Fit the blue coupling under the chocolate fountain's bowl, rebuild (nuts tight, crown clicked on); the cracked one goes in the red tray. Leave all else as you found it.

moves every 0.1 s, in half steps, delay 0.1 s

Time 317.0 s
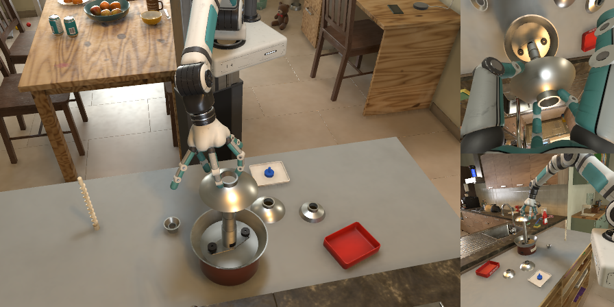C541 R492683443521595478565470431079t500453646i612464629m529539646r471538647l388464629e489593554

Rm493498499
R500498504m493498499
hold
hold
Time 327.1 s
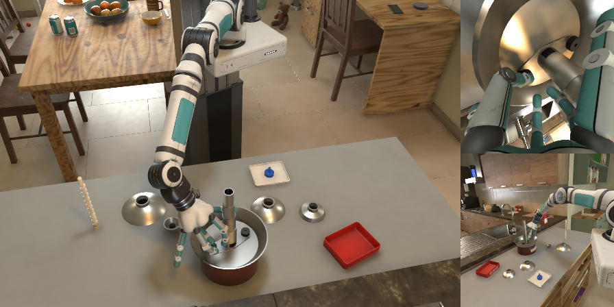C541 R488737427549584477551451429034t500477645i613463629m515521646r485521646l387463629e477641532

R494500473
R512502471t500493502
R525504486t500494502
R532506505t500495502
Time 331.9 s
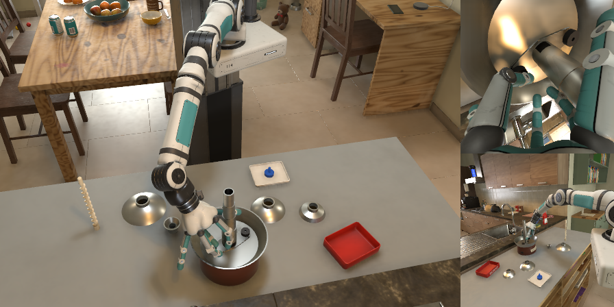C541 R491737426549584477551451429034t500477646i613463629m515521646r485521646l387463629e478643532

R470502502t500489504
R477502482
R492502471t500489503
R505506468
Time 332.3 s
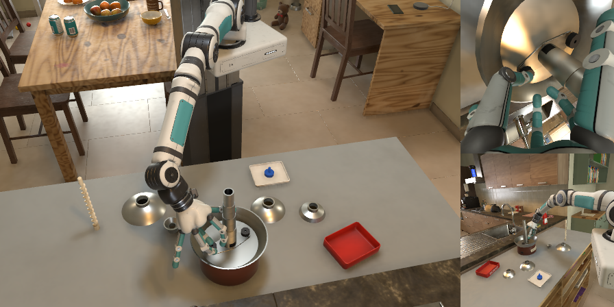C541 R488736426550584478551451429036t500474647i613463629m515521646r485521646l387463629e476645532

R516510479
R523514494t500497501
R519516512t500500501
R514516525t500502500
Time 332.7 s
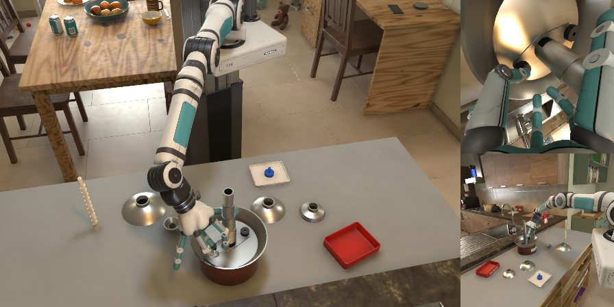C541 R490735424549585478551452428040t500468648i613463629m515521646r485521646l387463629e478649531

R498512526t500500501
R484506521t500497502
R478502502
R477498484
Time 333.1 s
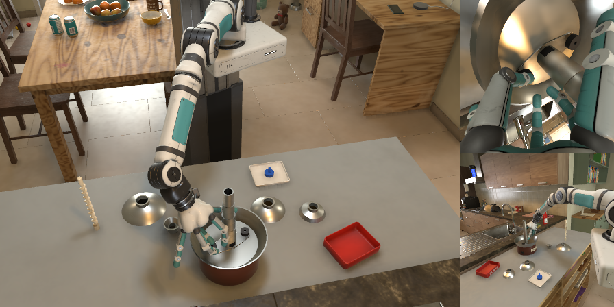C541 R488737427549584477551451429034t500477645i613463629m515521646r485521646l387463629e477641532

R486492471t500493503
R489486465t500493503
R490492473
Rt500501499
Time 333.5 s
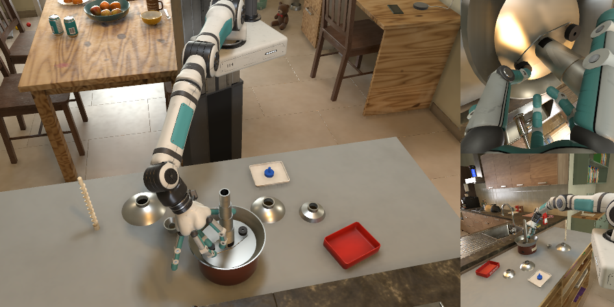C541 R487735423550584479550452428040t500467649i613463629m515521646r485521646l387463629e476652532

Rt500504498
Rt500505498
R491496493t500507498
R489488493t500508498
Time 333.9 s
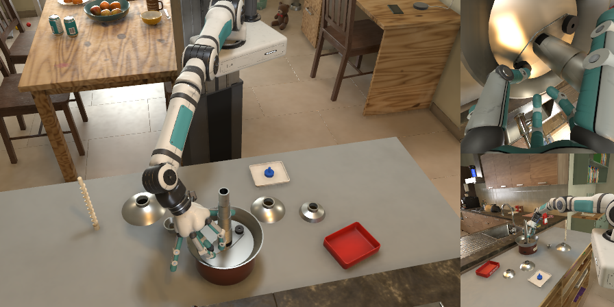C541 R487735422550584479550452428040t500468649i613463629m515521646r485521646l387463629e476655532

R484476495t500509497
R470462502t500510496
R465460517t500502499
R464460519t500498500
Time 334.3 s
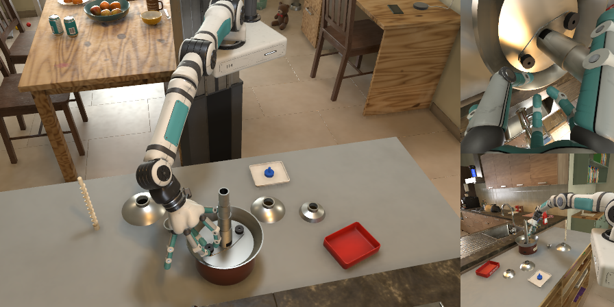C541 R482730422549584477550451429034t500476646i613463629m515521646r485521646l387463629e475650532

R472468518t500498501
R485482511t500498501
hold
hold
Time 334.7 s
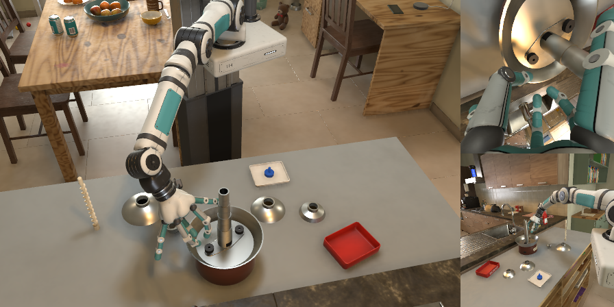C541 R478725425549584477551451429036t500474647i613463629m515521646r485521646l387463629e472642533

hold
hold
R502496504
R502496506
hold
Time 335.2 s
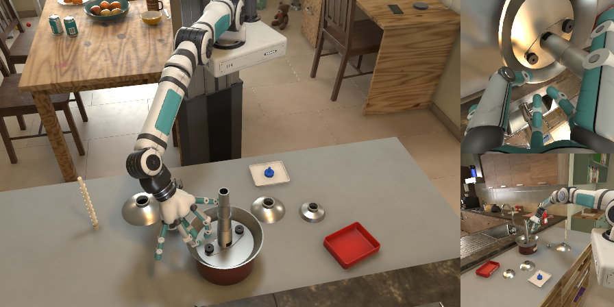C541 R478725425549584477551451429036t500474647i613463629m515521646r485521646l387463629e472642533

hold
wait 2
R502498502
R504498502 B499498500
R508496505 B499497500
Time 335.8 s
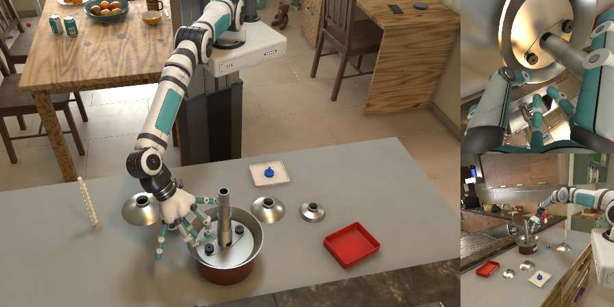C541 R478725425549584477551451429036t500474647i613463629m515521646r485521646l387463629e472641533

R508496505 B498496500
R511498507 B498495500
R515498507 B498494500
R516496505 B498493500
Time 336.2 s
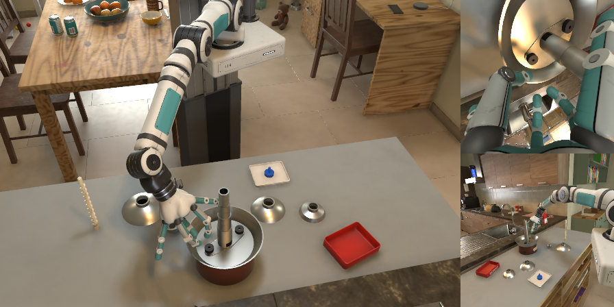C541 R478725425549584477551451429036t500474647i613463629m515521646r485521646l387463629e471640533

R518498505 B497491500
R519496508 B496490500
R519496510 B496490500
R523498510 B496489500
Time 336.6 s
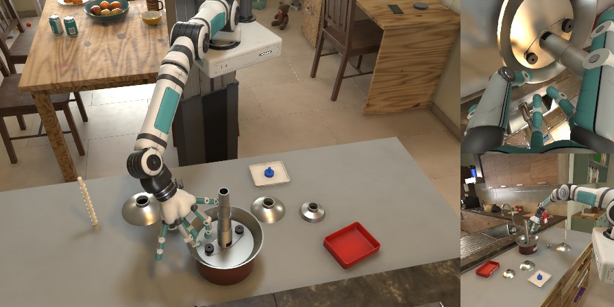C541 R478725425549584477551451429036t500474647i613463629m515521646r485521646l387463629e469637532

R527498508 B495488500
R527498508 B495488500
R525496508 B495487499
R529496508 B495486499
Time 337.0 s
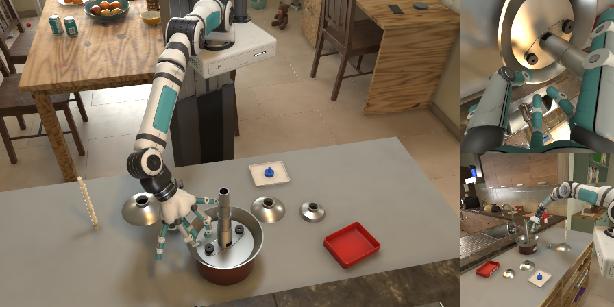C541 R478725425549584477551451429036t500474647i613463629m515521646r485521646l387463629e466633532

R531498511 B495486500
R531498511 B494486500
R531496509 B494485500
R531496511 B494484500
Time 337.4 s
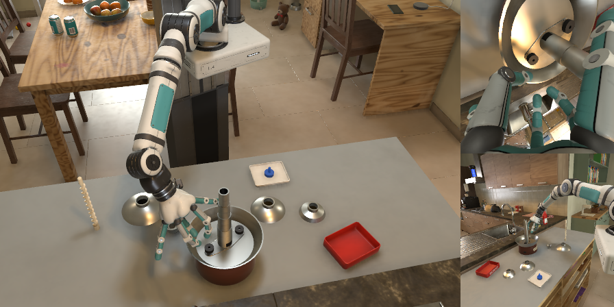C541 R478725425549584477551451429036t500474647i613463629m515521646r485521646l387463629e463629531

R531498509 B494484500
R533498509 B494484500
R533496511 B494484500
R533496511 B494484500
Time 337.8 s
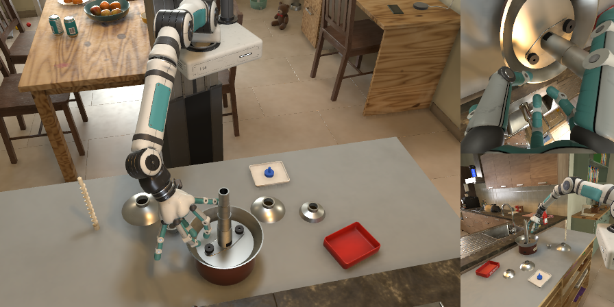C541 R477725425549584477551451429036t500474647i613463629m515521646r485521646l387463629e459627530

R533498511 B494485500
R533498511 B494485500
R531496509 B494485500
R529496508 B495485500
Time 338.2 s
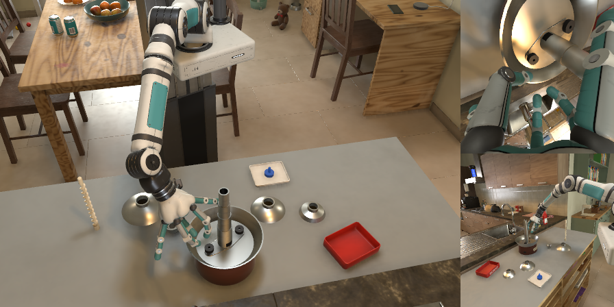C541 R478725425549584477551451429036t500474647i613463629m515521646r485521646l387463629e455624529

R529498508 B495486499
R529498508 B495486499
R527498510 B495487500
R525496508 B495488500
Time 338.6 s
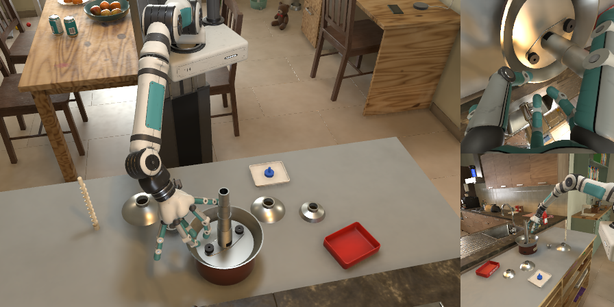C541 R477725425549584477551451429036t500474647i613463629m515521646r485521646l387463629e451622528

R525496508 B495488500
R523498508 B496489500
R519498508 B496490500
R518498505 B497491500
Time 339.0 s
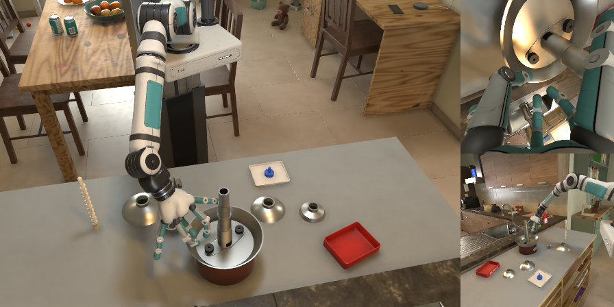C541 R477725425549584477551451429036t500474647i613463629m515521646r485521646l387463629e449621528

R518496505 B497492500
R516498505 B497493500
R513498507 B498494500
R509496507 B498495500
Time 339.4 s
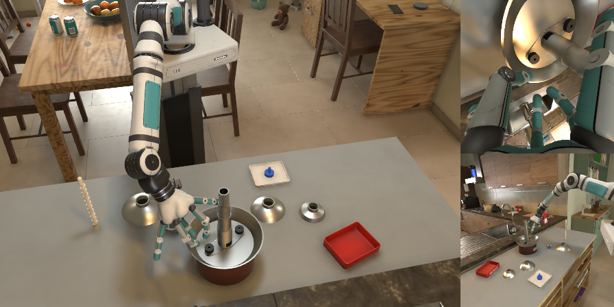C541 R477725425549584477551451429036t500474647i613463629m515521646r485521646l387463629e447620527

R508498505 B499496500
B499497500
R502496502
R502496502
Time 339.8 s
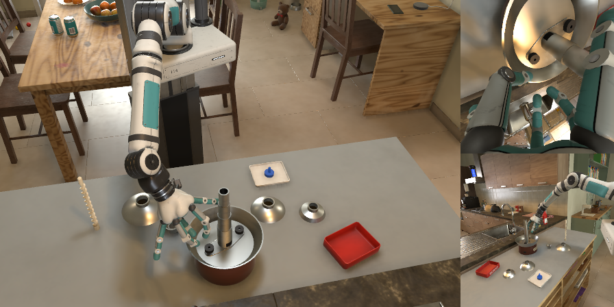C541 R477725425549584477551451429036t500474647i613463629m515521646r485521646l387463629e446620527

hold
hold
hold
R508500497502494502500
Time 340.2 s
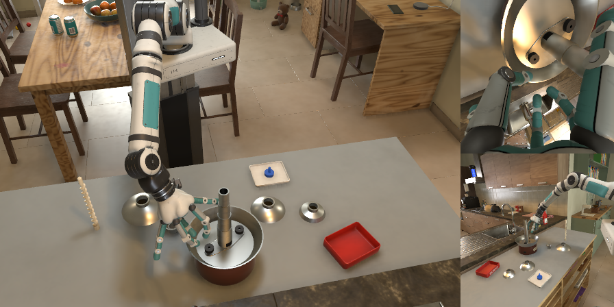C541 R477725425549584477551451429036t500474647i613463629m515521646r485521646l387463629e446620527

R517502491504486502500
R525504488504480502500
R529506486504476504500
R529510484504476504500
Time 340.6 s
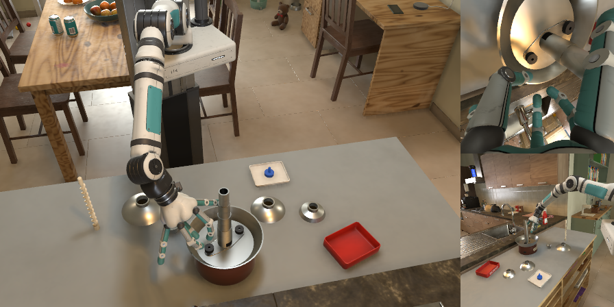C541 R480726423550585483558453433036t500474647i613463629m515521646r485521646l387463629e447626524

R527518486506478502500
R517530493504486500500
R506538500500494500500
R500522502
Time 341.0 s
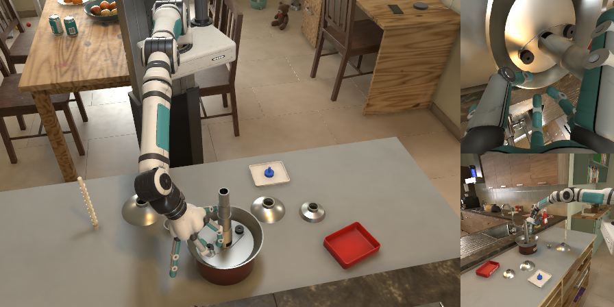C541 R485730420549587494568457441036t500474647i613463629m515521646r485521646l387463629e450644521

R500506504
hold
hold
R503506514
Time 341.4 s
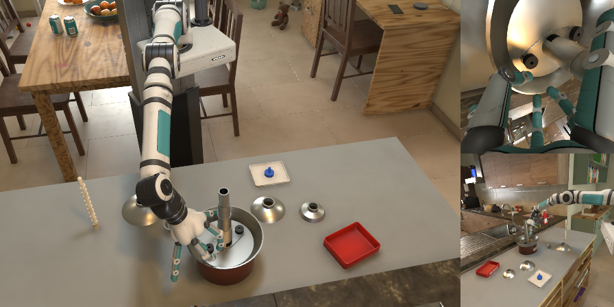C541 R485734420550587494569457442036t500474647i613463629m515521646r485521646l387463629e450647520

R504512524
R509512511
R515510493
R522510498
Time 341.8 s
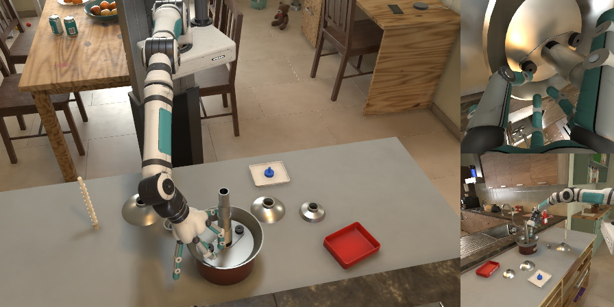C541 R487736422550587494569457442036t500474647i613463629m515521646r485521646l387463629e450644521

R525504512
R516500527
R501500534t500497501
R482500529t500495502
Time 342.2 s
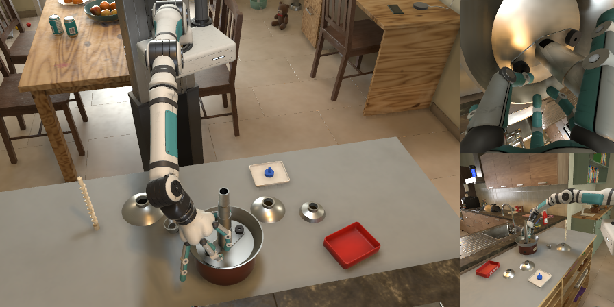C541 R491737423549587494569457442034t500477645i613463629m515521646r485521646l387463629e452643521

R469500514502500500500
R470498494t500493503
R480498476t500493503
R498498472t500493503
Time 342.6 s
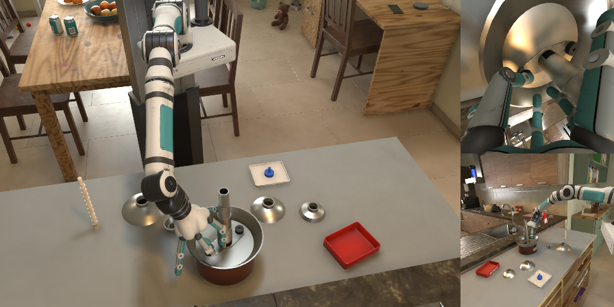C541 R487737426550587495569457441034t500477645i613463629m515521646r485521646l387463629e450639521

R516502475t500493502
R527504492t500494502
R529506508
R518508524t500496502
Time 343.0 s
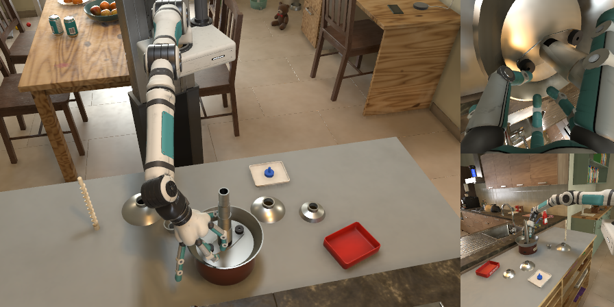C541 R488736421549587495569458441037t500473646i613463629m515521646r485521646l387463629e451648520

R503506532
R484502529
R469500516t500491504
R468500495t500491504
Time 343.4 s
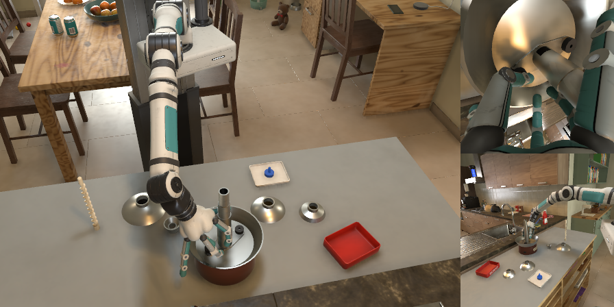C541 R491737425549587495569457442034t500477645i613463629m515521646r485521646l387463629e452639521

R478500478t500491504
R498502472t500491503
R514504473
R525506490
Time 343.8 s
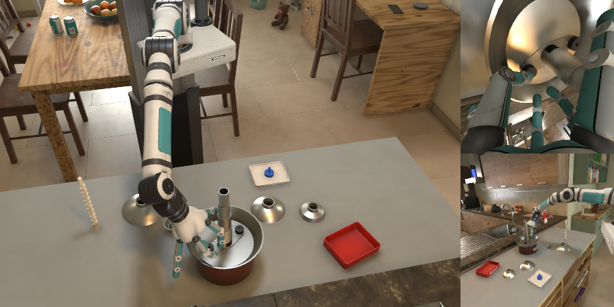C541 R486736423550587495569457441036t500474647i613463629m515521646r485521646l387463629e450644521

R528510506
R518510522t500496501
R503508532t500495502
R486506529
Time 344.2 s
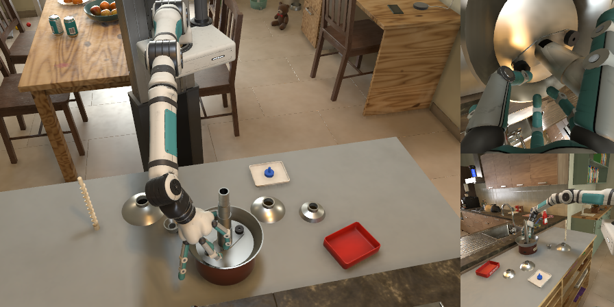C541 R490736423549587495569458441036t500474646i613463629m515521646r485521646l387463629e452644521

R473502516
R470502496
R476500478t500491504
R488494469
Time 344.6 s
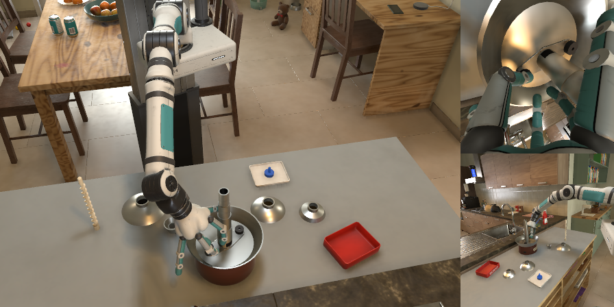C541 R487736426550587495569457441035t500475646i613463629m515521646r485521646l387463629e450639521

R499490468
R502492478
Rt500499500
Rt500503499
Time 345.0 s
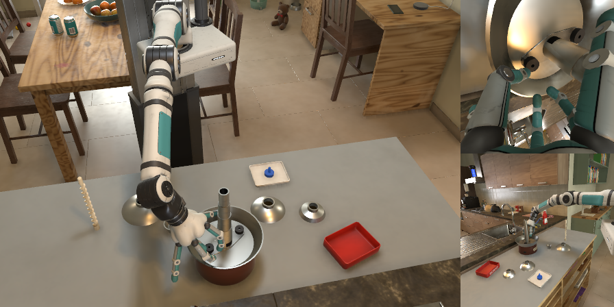C541 R486735420549587495569458441041t500467649i613463629m515521646r485521646l387463629e450649520

Rt500506498
hold
Rt500504498
hold
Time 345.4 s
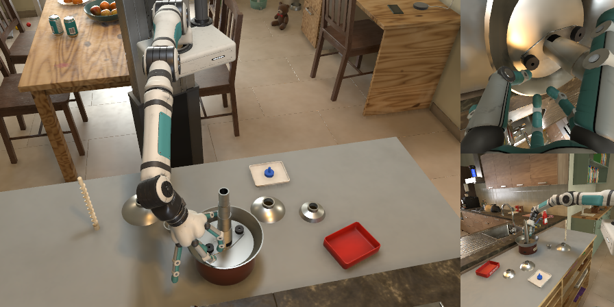C541 R486735420550587495569457441038t500471648i613463629m515521646r485521646l387463629e450649520

R498498502
hold
hold
hold
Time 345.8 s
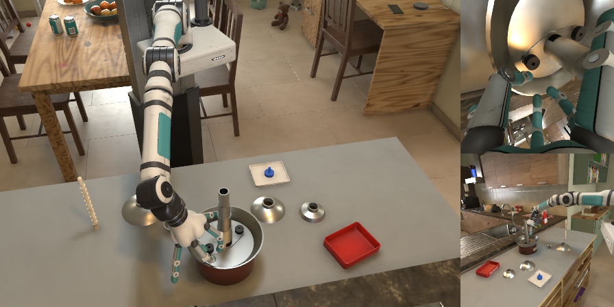C541 R485735419550587495569457441036t500474647i613463629m515521646r485521646l387463629e450650520

R509498517
R518500529
R519498534
R512500531500498500500
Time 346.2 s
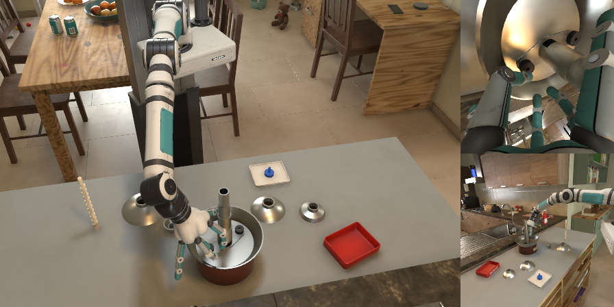C541 R488735423550587495569457441036t500474647i613463629m515521646r485521646l387463629e451644521

R496506522
R483510513
R478506494
R482502478
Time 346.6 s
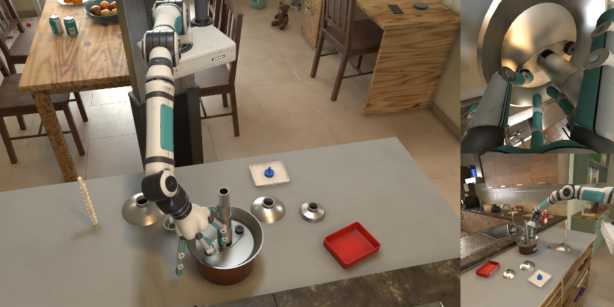C541 R487736426550587495569457442035t500476646i613463629m515521646r485521646l387463629e451638522

R500500474
R518500477t500497502
R529502494t500497502
R529504510
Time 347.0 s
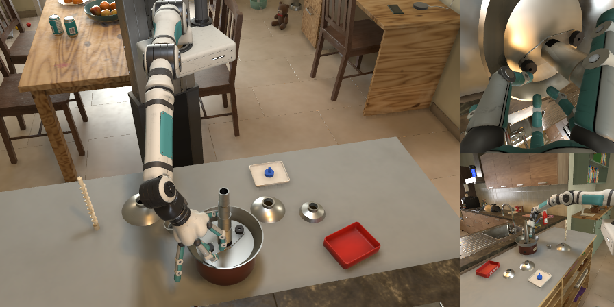C541 R488736421550587495569457442035t500475646i613463629m515521646r485521646l387463629e450648520

R518502528t500496501
R501500536t500495502
R484500529
R471500514t500493503
